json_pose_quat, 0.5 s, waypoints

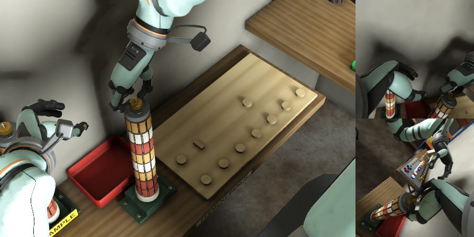R 456 66 324, 0 -1 -100, 5 100 -1, 8, tips 14 24 90, 15 52 91, 5 37 56. L 469 180 381, 8 -81 -57, -100 -9 -1, 40, tips 13 -13 104, 18 -65 105, 4 -66 105. Base. Camera 32 378 949, 44 -43 -79, -72 -70 -2
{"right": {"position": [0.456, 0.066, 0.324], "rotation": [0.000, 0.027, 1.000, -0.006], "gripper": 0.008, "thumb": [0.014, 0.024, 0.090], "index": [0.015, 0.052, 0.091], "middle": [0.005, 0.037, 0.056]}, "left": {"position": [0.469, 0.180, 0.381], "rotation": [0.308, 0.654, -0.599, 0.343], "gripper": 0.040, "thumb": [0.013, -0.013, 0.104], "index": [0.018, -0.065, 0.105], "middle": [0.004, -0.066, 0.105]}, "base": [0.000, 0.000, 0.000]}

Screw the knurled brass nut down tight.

{"right": {"position": [0.455, 0.065, 0.324], "rotation": [0.000, 0.482, 0.876, -0.002], "gripper": 0.000, "thumb": [0.016, 0.036, 0.085], "index": [0.017, 0.041, 0.086], "middle": [0.005, 0.038, 0.053]}, "left": {"position": [0.469, 0.181, 0.380], "thumb": [0.012, -0.013, 0.104]}}
